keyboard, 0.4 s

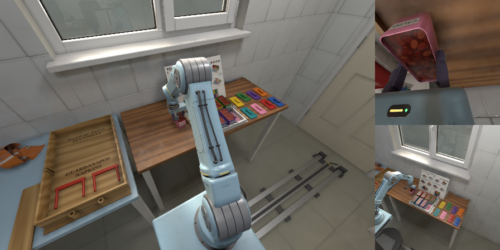R -80 610 643, 0 100 0, -89 0 -45, 53. Base. Camera 660, 0 72 69, 100 0 0

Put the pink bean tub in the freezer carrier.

> d33 r54 w4 x9
